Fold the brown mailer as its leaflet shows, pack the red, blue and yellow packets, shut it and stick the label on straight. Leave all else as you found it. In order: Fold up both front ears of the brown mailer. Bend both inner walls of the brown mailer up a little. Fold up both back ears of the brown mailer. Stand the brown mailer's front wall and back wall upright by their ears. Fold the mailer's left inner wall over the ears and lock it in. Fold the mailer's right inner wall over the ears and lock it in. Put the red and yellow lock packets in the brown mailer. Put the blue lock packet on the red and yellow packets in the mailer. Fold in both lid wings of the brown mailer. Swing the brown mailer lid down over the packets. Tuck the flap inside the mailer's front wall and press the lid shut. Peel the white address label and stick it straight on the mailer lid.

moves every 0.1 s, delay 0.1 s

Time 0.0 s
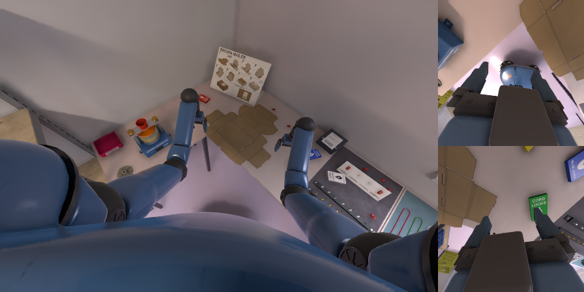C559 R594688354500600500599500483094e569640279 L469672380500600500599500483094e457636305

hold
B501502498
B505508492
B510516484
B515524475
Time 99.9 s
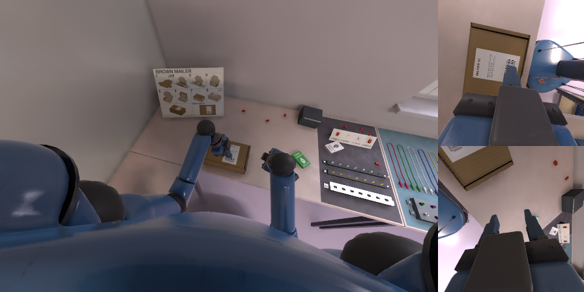C559 R558660328514587548547452574056e556651232 L513671339545589493476505403000e457649275

L453485518511488508540
L450489520511488509540
L449490520511488509540
L449490520511488509540
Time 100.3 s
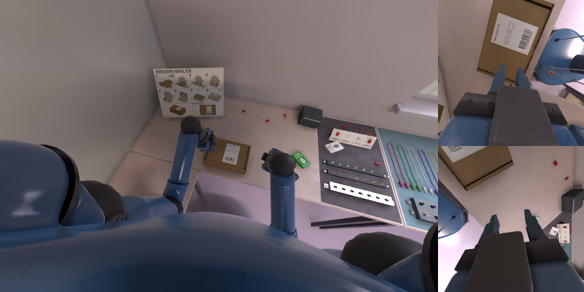C559 R559660328514587548547452574056e556651232 L492665347534593514491518402034e454649273

L449490519512487509534
L450489519512488509500
L455490517510489508500
L463492514508491507500
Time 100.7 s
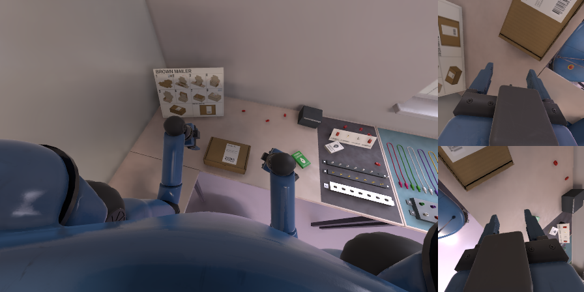C559 R559660328514587548547452574056e556651232 L471660355518592534505534406075e451650269

L479496508505495504500
L493499502
L499500500
hold
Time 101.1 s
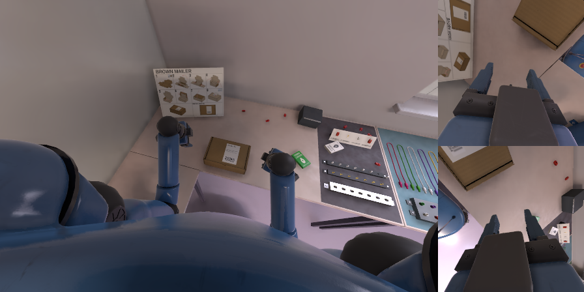C559 R559660328514587548547452574056e556651232 L463658358512591541510540409075e450650268

hold
hold
hold
hold
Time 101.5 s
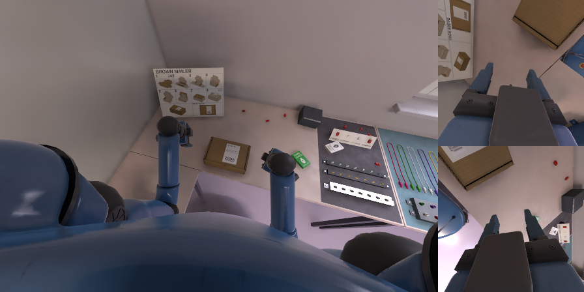C559 R559660328514587548547452574056e556651232 L463658358511591541510540409075e450650269

hold
hold
hold
hold
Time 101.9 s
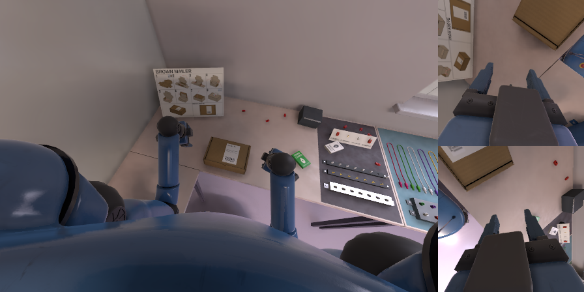C559 R559660328514587548547452574056e556651232 L463658358511591541510540409075e450650268

done
